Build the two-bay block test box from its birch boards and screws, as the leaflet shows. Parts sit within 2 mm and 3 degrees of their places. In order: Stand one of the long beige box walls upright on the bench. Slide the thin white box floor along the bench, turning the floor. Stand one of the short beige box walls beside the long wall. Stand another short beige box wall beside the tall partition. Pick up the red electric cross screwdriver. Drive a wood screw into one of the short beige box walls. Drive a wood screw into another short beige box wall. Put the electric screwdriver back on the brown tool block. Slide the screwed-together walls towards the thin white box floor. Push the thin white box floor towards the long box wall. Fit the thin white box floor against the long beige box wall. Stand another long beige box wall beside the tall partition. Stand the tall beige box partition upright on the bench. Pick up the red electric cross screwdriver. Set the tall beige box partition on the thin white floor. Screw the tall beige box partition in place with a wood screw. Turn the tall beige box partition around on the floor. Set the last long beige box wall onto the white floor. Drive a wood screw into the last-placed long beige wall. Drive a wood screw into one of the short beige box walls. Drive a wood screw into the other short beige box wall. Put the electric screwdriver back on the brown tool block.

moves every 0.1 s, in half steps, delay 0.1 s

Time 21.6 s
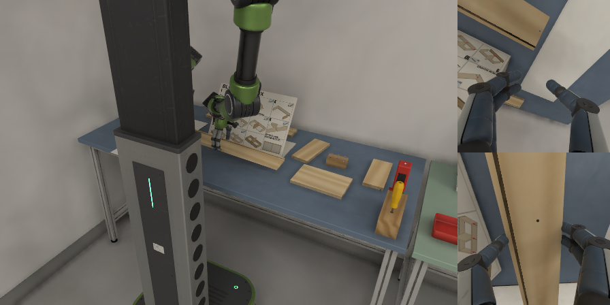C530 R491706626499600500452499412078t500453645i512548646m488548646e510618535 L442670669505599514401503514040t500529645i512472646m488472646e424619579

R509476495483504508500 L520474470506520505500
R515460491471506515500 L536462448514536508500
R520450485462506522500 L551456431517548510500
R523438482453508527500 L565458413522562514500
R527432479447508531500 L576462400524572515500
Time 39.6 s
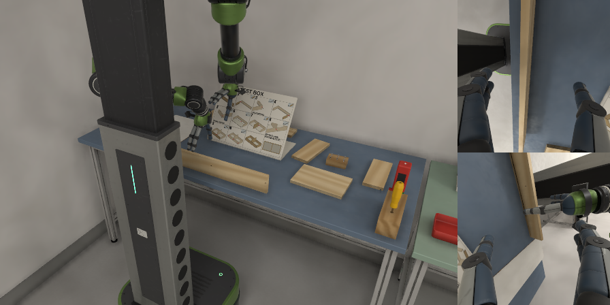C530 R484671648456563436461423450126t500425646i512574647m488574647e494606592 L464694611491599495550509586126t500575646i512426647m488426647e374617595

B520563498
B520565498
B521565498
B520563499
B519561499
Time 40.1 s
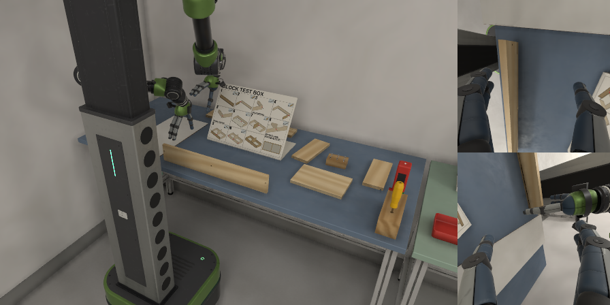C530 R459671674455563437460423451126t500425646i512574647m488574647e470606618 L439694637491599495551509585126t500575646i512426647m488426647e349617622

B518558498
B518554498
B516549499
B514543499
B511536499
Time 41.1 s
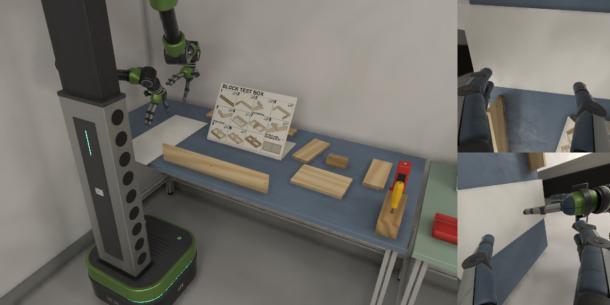C530 R430672706455563437460423451126t500425646i512574647m488574647e443606647 L410694669491599495552509585126t500575646i512426647m488426647e322617651

hold
R502504496 L501504498
R498518499e500516504 L498518499e500518500
R497536501e501534503 L497538501e500536500
R498554499e501548503 L498554499e502550501
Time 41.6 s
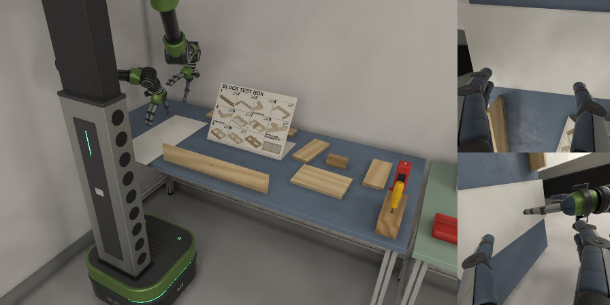C530 R431673705455563437460423451126t500425646i512574647m488574647e443608647 L410695669491599495552509585126t500575646i512426647m488426647e322620651

R498560499e500550504 L499560497e503552499
R501556498e501550503 L502558496e502552501
R501552498e501550503 L501552498e500552500
R501542498e501552498 L501542498e498552499
R499526497e501542498 L499526497e498540499
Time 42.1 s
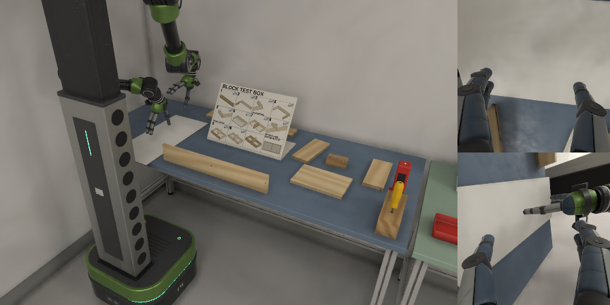C530 R430686705455563437460422451126t500425646i512574647m488574647e443619648 L410708669491599495552509585126t500575646i512426647m488426647e322631651

hold
hold
hold
L483496508t500497500i500502500m500502500
L466492517t500489500i500511500m500511500
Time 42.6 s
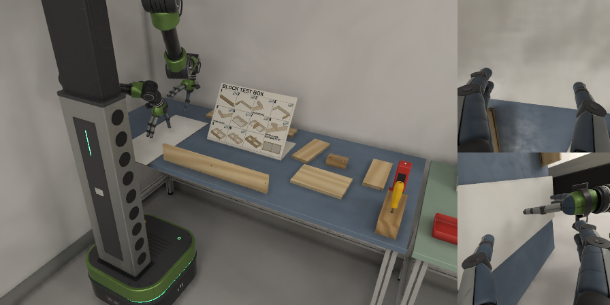C530 R430688705455563437460423451126t500425646i512574647m488574647e443622647 L410710669491599495552509585126t500575646i512426647m488426647e322634651

L441486533t500488500i500511500m500511500
L421482543t500489499i500510499m500510499
L404478553t500489499i500510499m500510499
R498500495500502500500t500504500i500496500m500495500 L392474559t500489500i500511500m500511500
R492502488499512497500t500512500i500488500m500488500 L393474562t500488500i500512500m500512500
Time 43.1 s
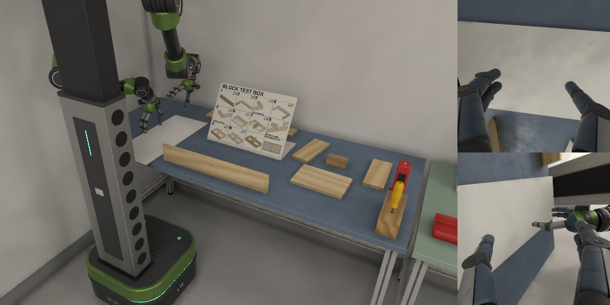C530 R430688705455563437460423451126t500425646i512574647m488574647e443623647 L395707677491599495552509585097t500557645i512443647m488443646e308629642

R487506476496522494500 L403476559t500487497i500512498m500512498
R475512463495538491500t500510499i500491499m500490499 L433482560499500502500t500488493i500512494m500512494
R466516449492554488500t500510499i500491499m500490499 L465490563497500503500t500487486i500513488m500513488
R456520436490568484500t500511500i500490500m500489500 L510500570495500502500t500488487i500513486m500513486
R451522429489576482500t500512500i500489500m500488500 L547508576494500504500t500496499i500502499m500503499
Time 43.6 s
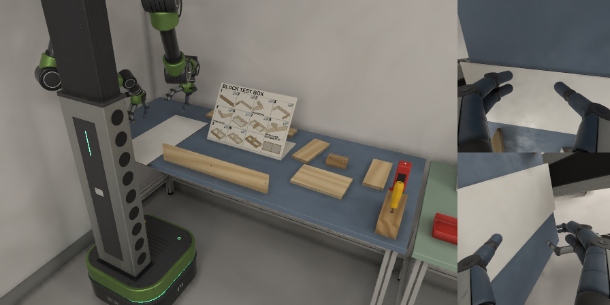C530 R425690699444564448445424466097t500442645i512557647m488556646e442629635 L379703691491599493552511585056t500537635i512464638m488464638e314627625

R448524426489578482500t500512498i500488499m500488497 L578514579491500505500t500486495i500509497m500509497
R445524427489580482500t500512494i500489496m500488493 L595516582489498506500t500499499i500500499m500500499
R445524427489580482500t500513487i500488489m500487486 L603518584489498506500t500489493i500509495m500509495
R447522428488578483500t500513486i500487485m500488487 L606518585488498503500t500504499i500499497m500499497
R448520430490574484500t500508495i500494496m500499500 L607518583488500503500t500504499
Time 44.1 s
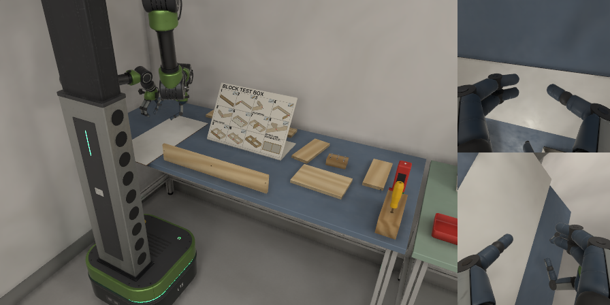C530 R413696685432571480427433511057t500463637i512537639m488535636e439636609 L397707709487598485550520584035t500525629i512473632m488473632e336636645

R449520433490572484500t500513496i500491498m500492498 L606518585488500503500
R448520435490570484500t500501499i500499499m500500499 L607520583489498504500
R451520438490568484500t500509495i500492496m500491495 L605518583489498504500
R454518442491566487500t500496498i500501496m500501497 L597516577489498504500
R455518445491564487500m500501498 L585514569490500502500
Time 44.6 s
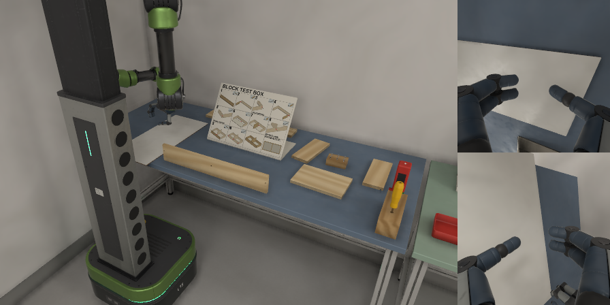C530 R402700671439579510436444553036t500475629i512527633m488528632e441636589 L420711727484596475549529582044t500531629i512470631m488470631e362633670

R455518445491560487500 L568512555493500501500
R456516447492558488500 L550508540496500500500
R456516447492558488500 L528504521
R458516448492558488500
R458516448492556488500 L502498501
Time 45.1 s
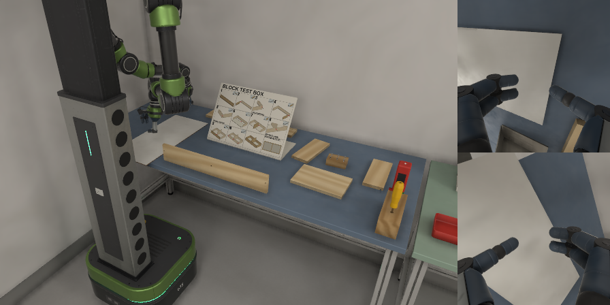C530 R393704660457585529462453580044t500469629i512530631m488530631e448635581 L432714737482594470548534581044t500531629i512470631m488470631e375626683

R457514450492556488500
R459516451491556487500
R459516451491556487500
R456516452491558487500
R455518449491558487500
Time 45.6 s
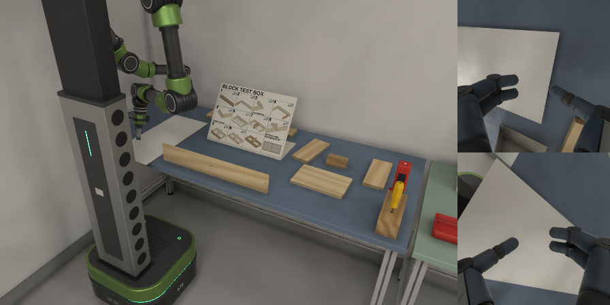C530 R385708650480591538495461592044t500469629i512530631m488530631e453635585 L432713737483594471548534581044t500531629i512470631m488470631e375626683

R453518448491560487500
R453518448491560487500
R455516449492560488500
R458516452492556488500
R463514459493546490500
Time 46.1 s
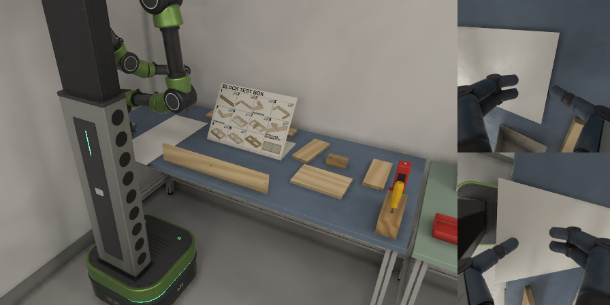C530 R376712639507593535532464588044t500469629i512530631m488530631e449636592 L432713737483594471548534581044t500531629i512470631m488470631e375626682

R473510468494536493500
R482504481495522496500
R493502490
R497500497
hold
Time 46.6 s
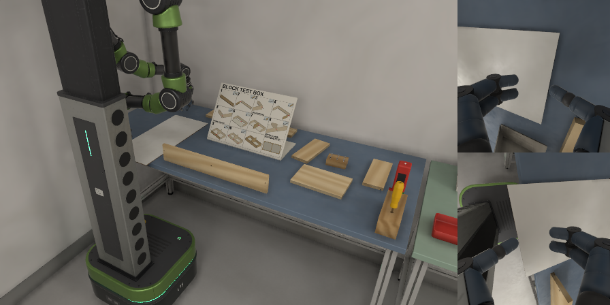C530 R371714634518594530548466581044t500469629i512530631m488530631e445636595 L432713737483594471548534581044t500531629i512470631m488470631e375626683

hold
hold
hold
R498500499
R496500498
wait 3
R501508498 L499508497
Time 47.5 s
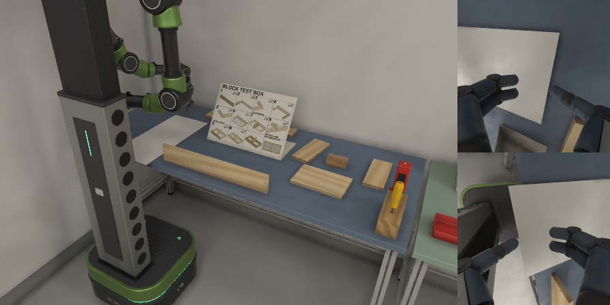C530 R371714634518594529548466581044t500469629i512530631m488530631e445636595 L432713737483594471548534581044t500531629i512470631m488470631e375626683

R501516498 L499516497
R501528498 L499528497
R498534499 L498534499
R499538497 L498538499
R499538497 L500536500
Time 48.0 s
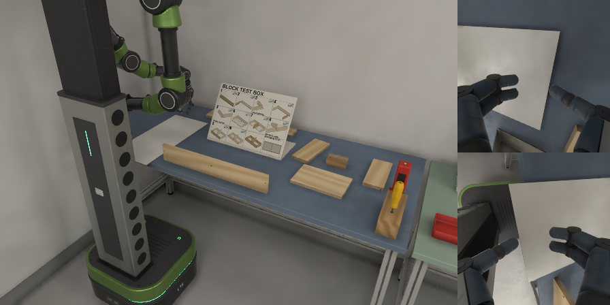C530 R371719634518594529548466581044t500469629i512530631m488530631e444636596 L432719737483594471548534581044t500531629i512470631m488470631e377624685

R499530497 L499530497
R498522499 L499522497
R498514499 L499514497
R500510500 L499508497
R501506503 L498504495
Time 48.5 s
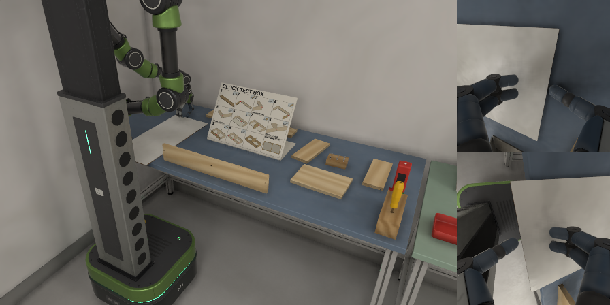C530 R371724634518594529548466581044t500469629i512530631m488530631e442636597 L432725737483594471548534581044t500531629i512470631m488470631e380622687

R505502504 L495502491
R506500507 L494500489t500501501
R506500507 L492500488
R505500509 L491500487
R507500510 L490502484
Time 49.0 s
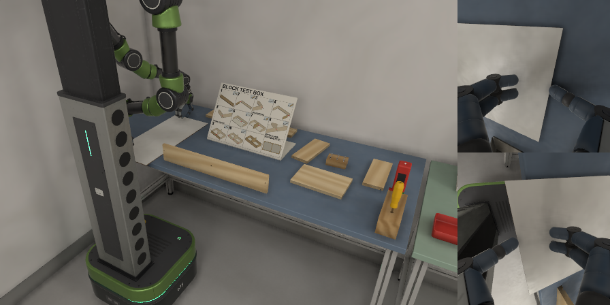C530 R372725636518594529548466581044t500469629i512530631m488530631e442636596 L431724736483594471548533581044t500531629i512470631m488470631e378624685

R507498510 L491502485
R507500510 L491502485
R505500509 L491502487
R504500506t500503500
R504498506t500505500 L491502491t500497501
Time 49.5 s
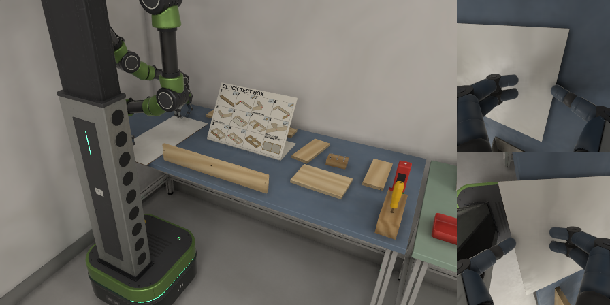C530 R373724637517594529548466581048t500465630i512530631m488530631e443636596 L431724734484595472549533581047t500534630i512470631m488470631e376625683

R502498505t500506500 L490500493497498503500t500496500
R502496505503498499500t500506500 L483498499497496503500t500495500
R502496510503494499500t500507500 L477498507497494501500t500494499
R501496512503492499500t500508499 L467500516499492502500t500493499
R502498516501490498500t500509498 L459500523499490502500t500492498
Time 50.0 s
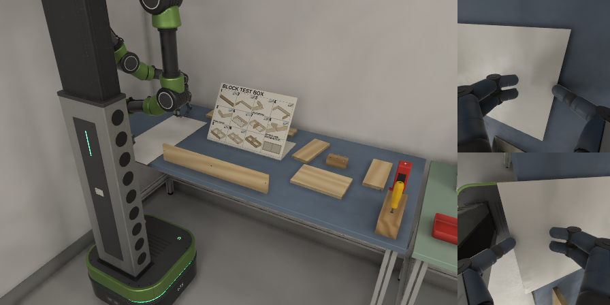C530 R373723638516594530546466582048t500465631i512530631m488530631e443636596 L428723736484594471546533582048t500536631i512470631m488470631e374626683

R501498518500488500500 L453500527499488502500t500491498
R503498519500486500500t500510497 L451502531497486501500t500490497
R505500518503486499500t500511497 L448502532497486501500t500489497
R509500519503486499500t500512496 L448502532499486502500t500488497
R511498520503486499500t500512496 L448502532499484502500t500488496
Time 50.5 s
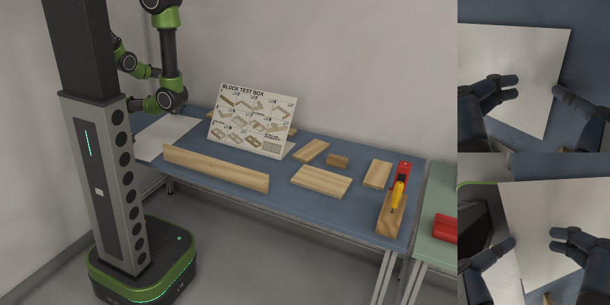C530 R374723641513594531538466586048t500466631i512530631m488530631e442636596 L419723745487594469538533586048t500535631i512470631m488470631e371626686

R515498520500484500500t500513496 L449502530499484502500t500487496
R517498521502484501500t500513496 L448502527497484501500
R520500520503482499500t500513495 L446502526497482501500t500487496
R520500520503482499500t500513495 L450502524497482501500t500486495
R520498520503484499500t500513495 L453502521499484502500
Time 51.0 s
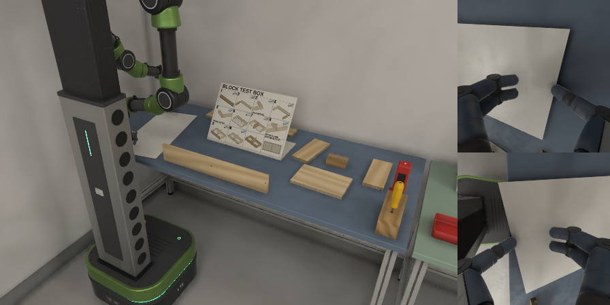C530 R377723644509594532526467590046t500467630i512530631m488530631e443636596 L409723753491594468527533590047t500534630i512470631m488470631e368625690

R518498519503488499500t500513495 L461502513499488502500t500485495
R512498517503490499500t500513495 L469504506497490501500t500485495
L481504498
R504498511t500513496 L488504492497496503500t500485494
Rt500513496
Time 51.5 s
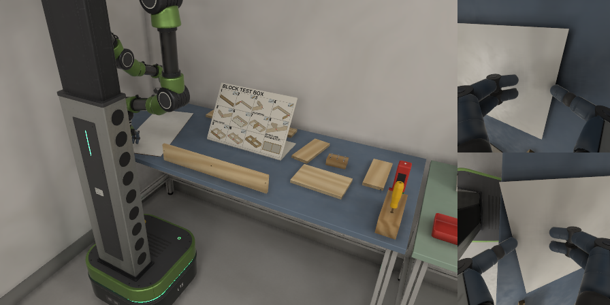C530 R379723646508594533520467592045t500468629i512530631m488530631e444636595 L404723758494594468521533592045t500532630i512470631m488470631e366625692

Rt500514496 Lt500485494
hold
L495504482
R502498510502498501500 L491504485497498501500
R506498511502496501500 L483504490497496501500t500485495
R515498516502490501500 L473504497497490501500
R523498521503486499500t500515495 L463504503497486501500
